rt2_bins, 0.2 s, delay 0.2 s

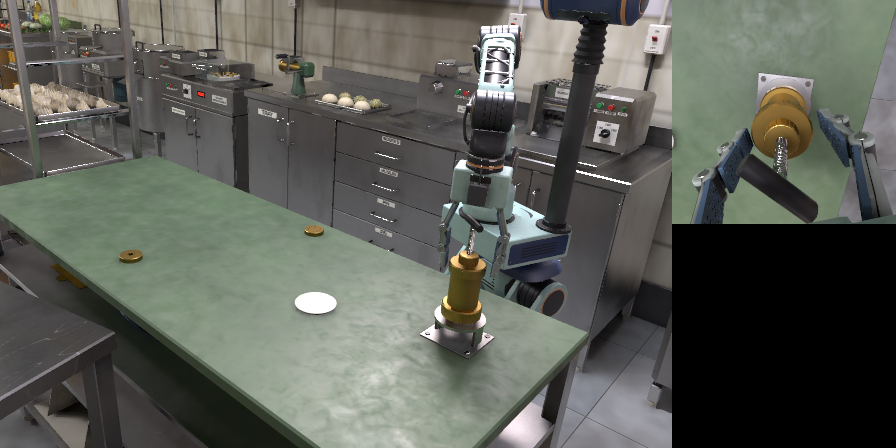R 402 380 168, 0 -1 -100, -68 74 -1, 81. Base. Camera 1075 1136 644, -42 -82 -39, -90 44 4

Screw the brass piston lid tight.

0 129 128 128 130 128 129 105 128 128 128
